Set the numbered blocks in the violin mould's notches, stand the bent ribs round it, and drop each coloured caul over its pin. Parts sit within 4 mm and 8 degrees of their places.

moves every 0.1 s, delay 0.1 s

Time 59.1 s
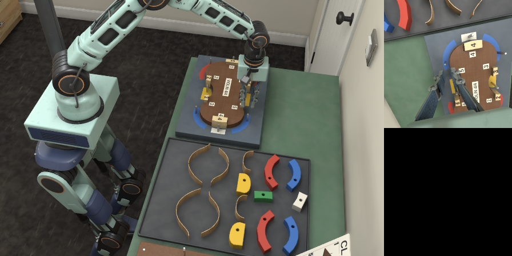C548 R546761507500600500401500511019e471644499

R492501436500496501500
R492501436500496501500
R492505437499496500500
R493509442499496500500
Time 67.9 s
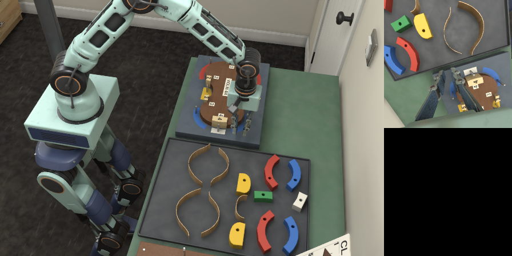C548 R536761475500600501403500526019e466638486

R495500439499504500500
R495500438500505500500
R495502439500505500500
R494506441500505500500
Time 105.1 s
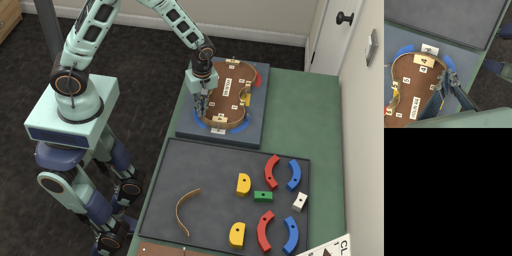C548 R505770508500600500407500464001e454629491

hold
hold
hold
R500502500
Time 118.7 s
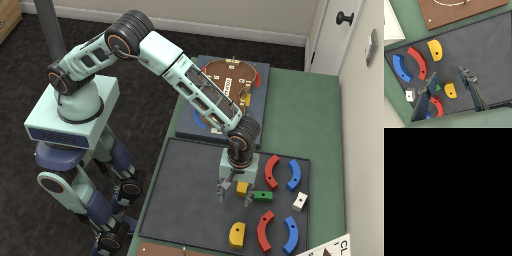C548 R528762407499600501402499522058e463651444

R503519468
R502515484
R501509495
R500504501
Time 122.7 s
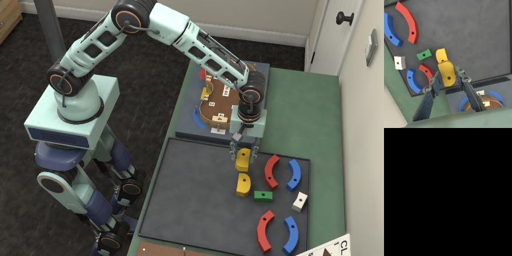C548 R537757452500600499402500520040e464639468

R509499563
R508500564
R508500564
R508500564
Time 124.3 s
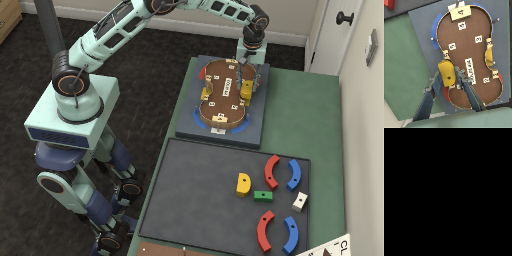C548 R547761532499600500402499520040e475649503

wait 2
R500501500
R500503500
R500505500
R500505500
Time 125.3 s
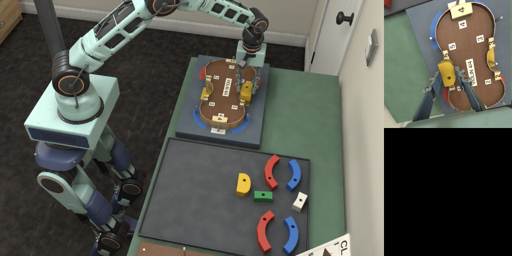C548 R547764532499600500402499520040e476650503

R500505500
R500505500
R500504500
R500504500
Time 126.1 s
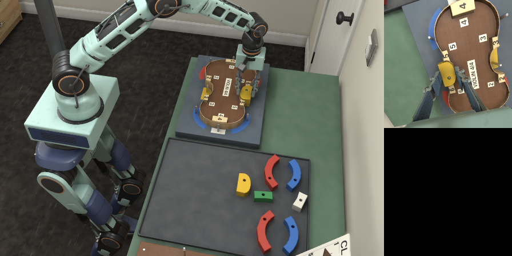C548 R547768532499600500402499519043e477652503

hold
hold
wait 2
R499493497
R499486490500500500509
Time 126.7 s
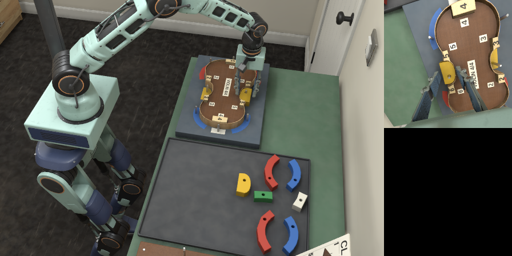C548 R547767532499600500402499519048e477652503

R497485469
R495489448
R494493436
R494496433
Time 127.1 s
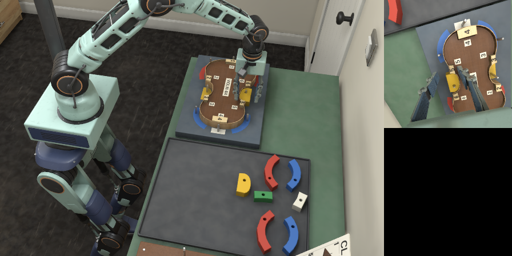C548 R545762516500600500402500519057e473646497

R494499434e493492467
R494500432e494494467
R494500433e494496470
R494500434500501500500e495499471
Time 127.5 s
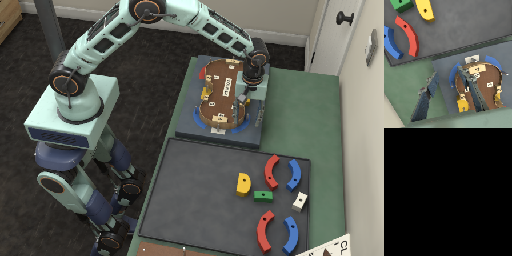C548 R543761486500600500402500519057e470642482

R494501434e495501471
R494501434e496503472
R494504436e498506472
R494508439e500509473
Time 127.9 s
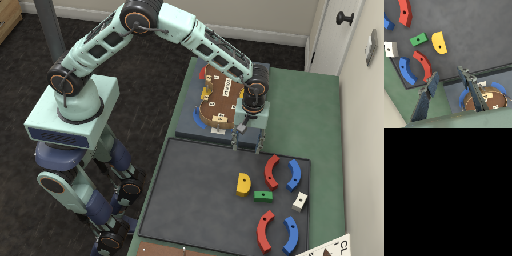C548 R540761458500600501402500520057e467642469

R495514450e503512477
R496519467e505512483
R499516484e505509491
R500509496e503505498
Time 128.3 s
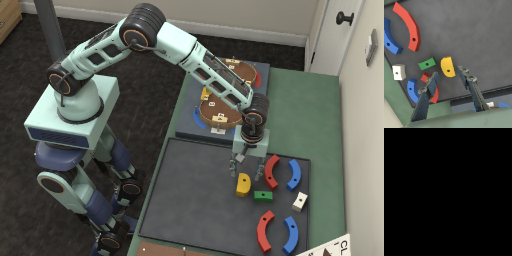C548 R538769438500600501402499520057e469648458

R500504500499500500500e502502501
Re501500501
hold
R500500501
hold
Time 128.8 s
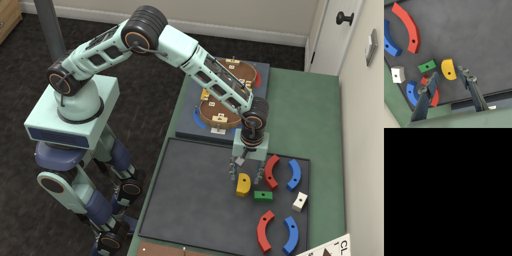C548 R538770438499600501402499520057e469648458

hold
R500505500
R500511500
R500515500
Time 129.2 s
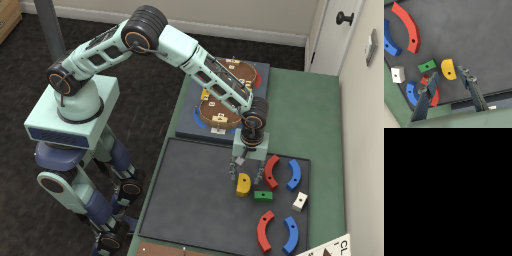C548 R538770438500600500402499520057e470648458

R501515500
R500513501
R500509500
hold
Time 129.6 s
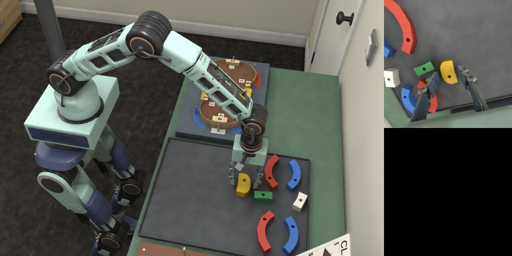C548 R539777439499600501402499520057e472652457

hold
R500500500500500500472
hold
hold
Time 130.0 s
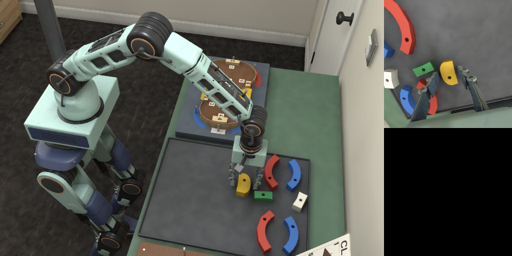C548 R539778439500600500402499520056e472652457

hold
hold
hold
hold
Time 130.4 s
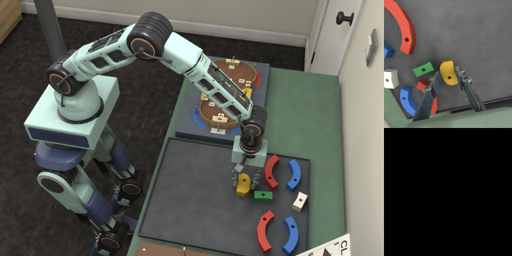C548 R539778439499600500402499520040e472652457

hold
R500493500
R500482501
R498465507
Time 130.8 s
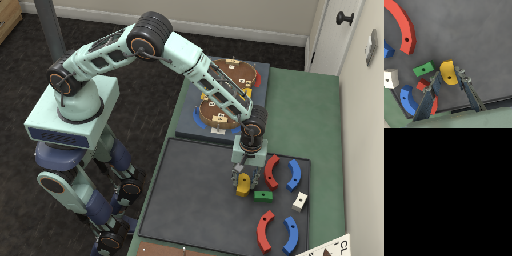C548 R539776439499600500402499519040e471650458

R496454516
R491461533
R487475549
R485487558e484480525
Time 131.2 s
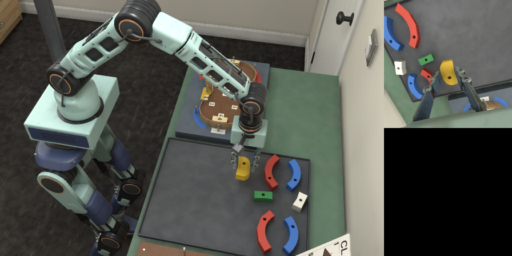C548 R536760446500600500402500520040e465641464

R485494559e488485523
R484498559e490487524
R484499560e491489524
R484500560e492492523
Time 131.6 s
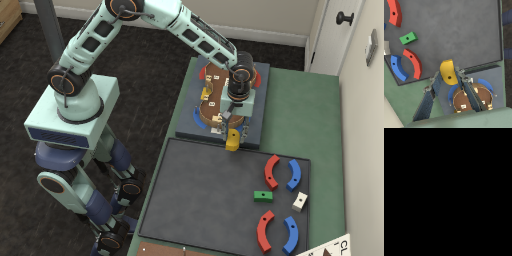C548 R529756475500600500402500520040e457632478

R484500560
R484500560
R484500561
R485500560
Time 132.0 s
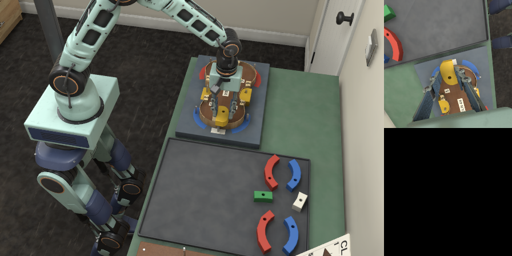C548 R522756498500600500402500520040e455630486

R484501561
R484501559
R485503555
R488505546
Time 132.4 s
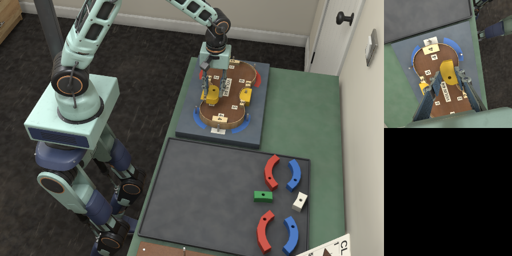C548 R515757524499600499402500520040e453630497

R491507535
R495507520
R498506507
R500504500
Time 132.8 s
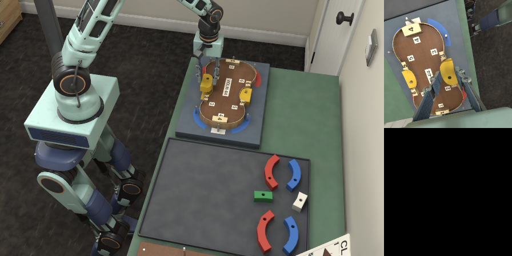C548 R511759540499600499402500520040e455632504

hold
hold
R500499500
hold
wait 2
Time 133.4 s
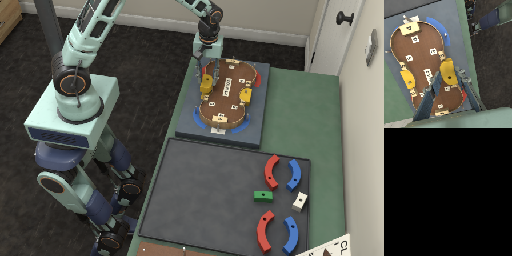C548 R511760540499600500402499520040e455632504

R500499500
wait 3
R500501500
R500503500
R500505500
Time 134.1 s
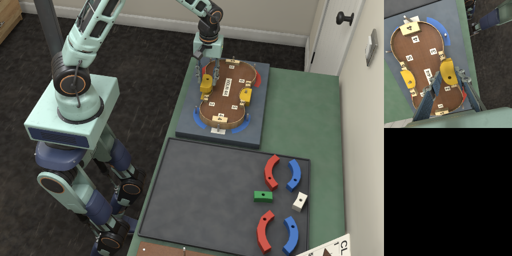C548 R511760540499600500402499520040e455632504

R500506500
R500505500
R500505500
R500505500
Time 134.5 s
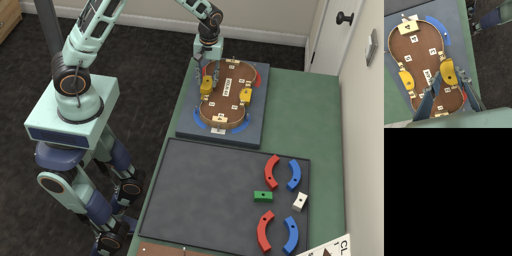C548 R511762540499600500402499519040e456633504

R500505500
R500505500
R500505500e504502498
R500505500
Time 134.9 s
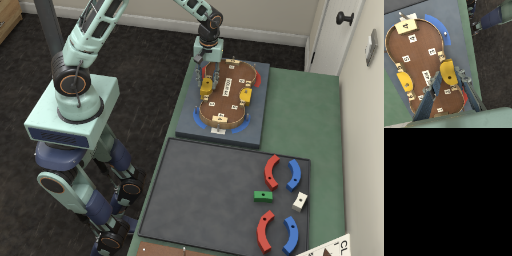C548 R511765540499600500402499519040e457634505

R500505500
R500504500
R500502500
R500501500500500500510
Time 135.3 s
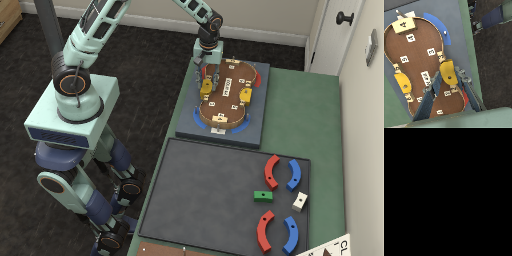C548 R511767540499600500402499520040e459635505

R500501500500500500508
hold
hold
hold
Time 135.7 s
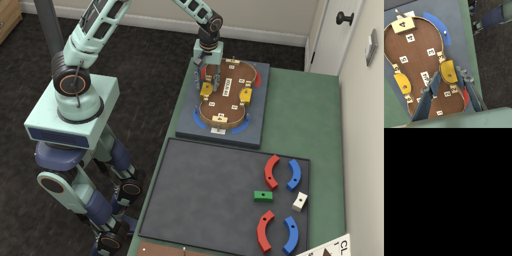C548 R511767540499600500402499519048e459635505

hold
R501493498
R504486493500500500493
R513484476500501500500
R523488459
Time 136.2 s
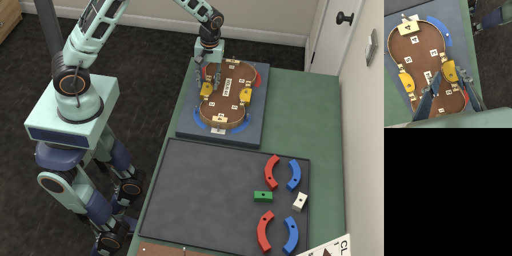C548 R512763538499600500402499520041e458634504

R529492448500501500500
R530497446500502500500
R530499446
R530500447500501500500
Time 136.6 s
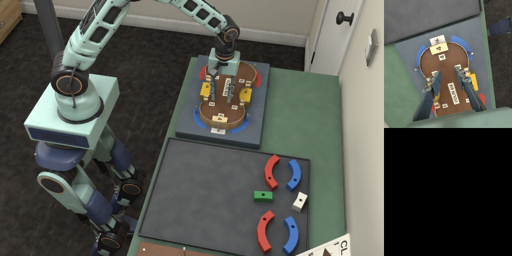C548 R527760513499600500402499522041e461635492

R531500446e515511474
R530500446500502500500e515513474
R530500446e514514477
R530500447499501499500e515516478
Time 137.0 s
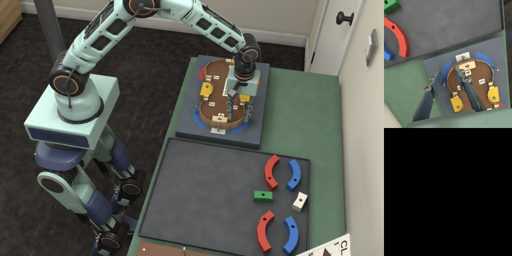C548 R538761492499600501403498524041e466639484

R530501447499501499500
R529502447
R529505449500502500500
R528509451
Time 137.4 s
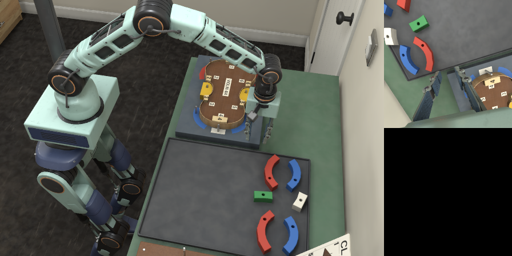C548 R551761469499600501403499525041e474647474

R522516462499501499500
R514519475
R507515488
R502509497
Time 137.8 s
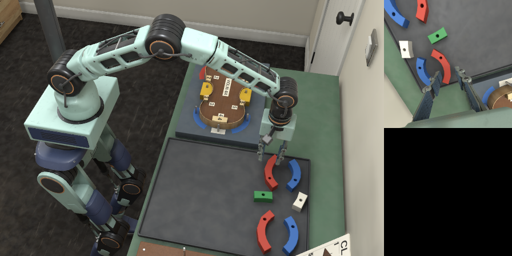C548 R560768454499600500404499527041e481659466

R500504500
hold
hold
R500505501
R500511501
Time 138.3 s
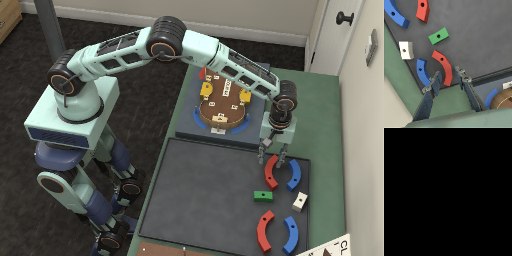C548 R560770454499600500404499527041e482661466

R500516500
R500516500
R500513500
R500508500
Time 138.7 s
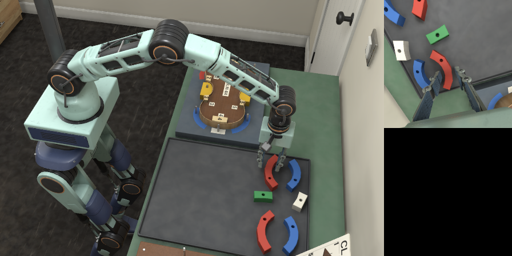C548 R560776454499600500404499527041e484664466

R500504500
hold
hold
R500500500500500500472
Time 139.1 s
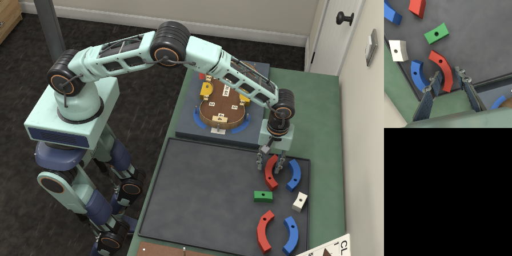C548 R560778454499600500404500527041e484664466

hold
hold
hold
hold
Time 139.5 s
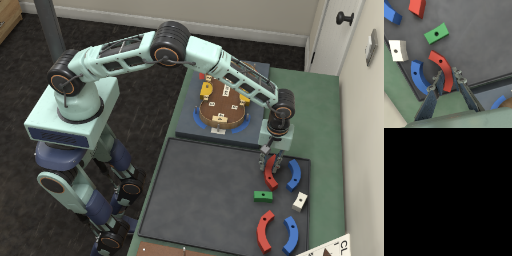C548 R560778454499600500404500527025e484664466

hold
hold
hold
R500493500
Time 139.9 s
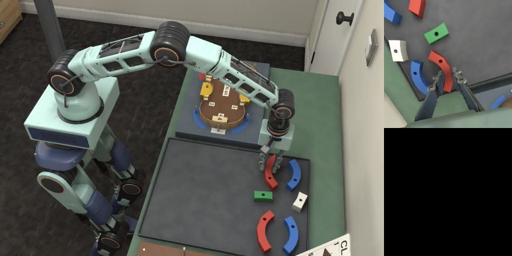C548 R560778454499600500404499527024e484664466

R500482501500499500500
R501466506500495500500
R501455514500488500500
R501462525500478500500e490483505
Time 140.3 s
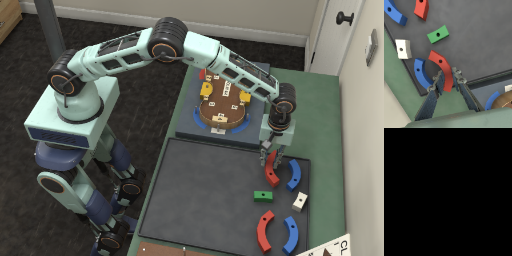C548 R560767456500600500402500521024e480658467

R501476534500469501500
R501488538500465501500
R501493539500465500500
R501496539500466500500
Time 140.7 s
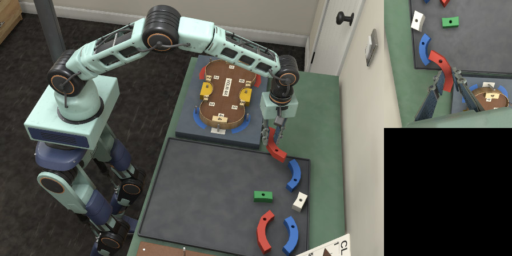C548 R561758471499600500403499475024e479654471

R501498539500465500500
R502499539501464500500
R501500540501465500500
R501500538500466500500
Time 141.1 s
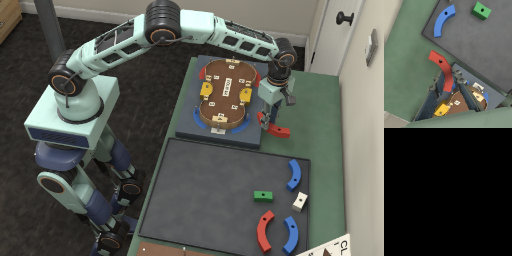C548 R561757488500600500430500428024e480655476

R501500539500465500500e506507508
R502500540500464500500e507509508
R502500539500464500500
R501500539500465500500
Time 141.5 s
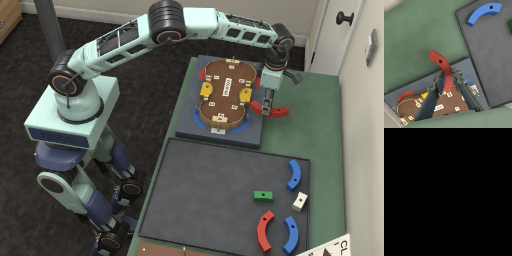C548 R561757503500600500470500404024e482657479

R501500539501465500500
R501500539501465500500
R501500539500465500500
R501500539500465500500
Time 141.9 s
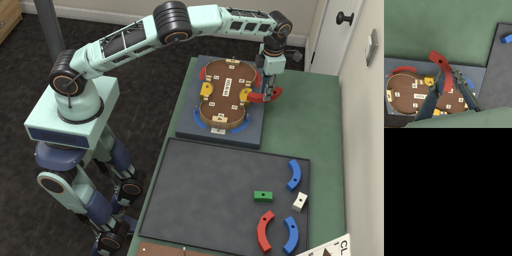C548 R562757520499600501524501403024e485661485

R502500540500464499500
R502500539500464499500
R501500539500465500500
R501501539500465500500
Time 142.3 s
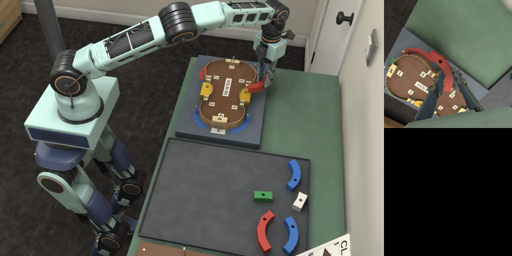C548 R562757538500600500571500429024e488668494

R501502539500465500500
R501502539500465499500
R502503537500466499500
R501505532501472500500
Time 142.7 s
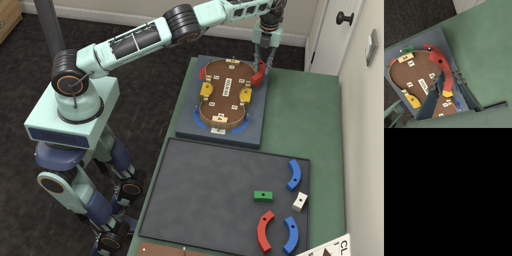C548 R563758557500600500598500482024e490679510

R501507523501479500500
R501506513500487500500
R501505505
R500503502500499499500
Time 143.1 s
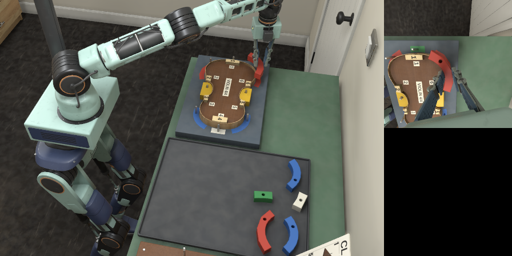C548 R563760565499600500600501508024e490686517

hold
hold
hold
R500500500500500501500
